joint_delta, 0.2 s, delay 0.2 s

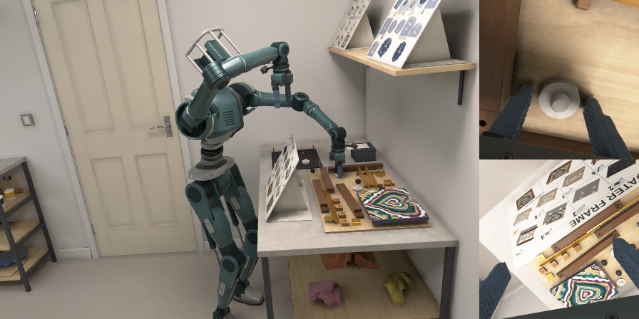R joints 133 25 -101 89 -51 98 -116, 408 -83 463, 0 0 -100, 0 100 0, 110. L joints 80 33 -109 66 -88 64 -121, 550 242 27, 0 0 -100, 41 -91 0, 55. Torso joints 463. Base. Camera 997 -1522 770, -47 82 -33, 88 46 -11

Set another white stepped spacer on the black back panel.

L497498500496500498499476
